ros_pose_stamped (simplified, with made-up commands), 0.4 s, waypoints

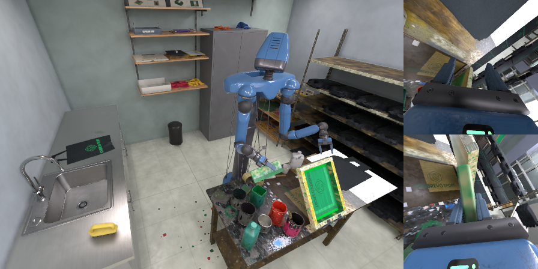R 497 -213 338, 67 61 -43, 67 -24 71, 26. L 460 407 267, 53 0 -85, 67 61 42, 68. Base. Camera 1187 -1057 1260, -76 33 -56, 39 92 2
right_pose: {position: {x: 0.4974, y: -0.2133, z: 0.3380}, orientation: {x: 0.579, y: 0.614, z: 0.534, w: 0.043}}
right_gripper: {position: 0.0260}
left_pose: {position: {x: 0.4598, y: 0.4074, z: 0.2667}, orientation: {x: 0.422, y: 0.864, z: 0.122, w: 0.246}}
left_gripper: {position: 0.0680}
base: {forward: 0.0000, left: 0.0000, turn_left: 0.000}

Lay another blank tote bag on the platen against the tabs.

right_pose: {position: {x: 0.4979, y: -0.2127, z: 0.3382}, orientation: {x: 0.579, y: 0.615, z: 0.533, w: 0.044}}
right_gripper: {position: 0.0000}
left_pose: {position: {x: 0.4716, y: 0.4281, z: 0.1767}, orientation: {x: 0.588, y: 0.799, z: 0.055, w: 0.115}}
base: {forward: 0.0004, left: 0.0002, turn_left: 0.000}
